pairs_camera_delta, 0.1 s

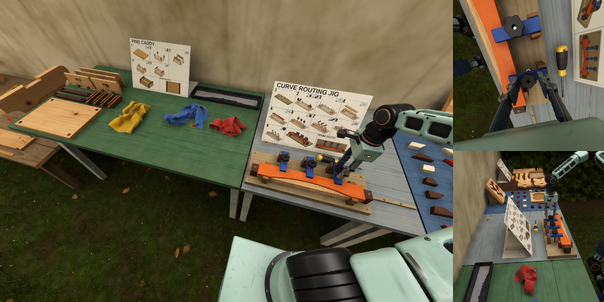R 466 72 718, 0 60 80, 25 -77 59, 46. Base. Camera 1529, 0 -61 -79

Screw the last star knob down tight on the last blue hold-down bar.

rotation rx=+0.0 ry=-17.6 rz=-23.1 | base forward=+0 left=+0 turn_left=+0.0
